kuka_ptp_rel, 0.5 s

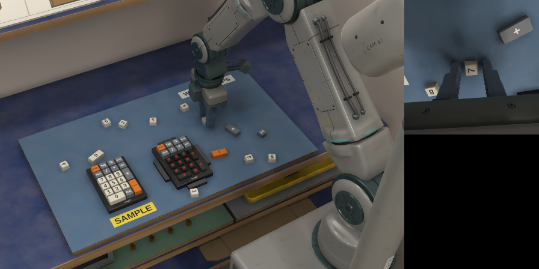R joints -5 38 -1 108 1 34 -79, 554 32 32, 1 0 -100, -99 14 -1, 29. Torso joints 516. Camera -366 642 1104, 58 -38 -72, -52 -85 3

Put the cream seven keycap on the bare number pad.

PTP_REL {A1 0.22, A2 -0.50, A3 0.28, A4 0.04, A5 -0.37, A6 0.50, A7 0.33}
GRIP(0.2)
SET_torso({t1 1.0})
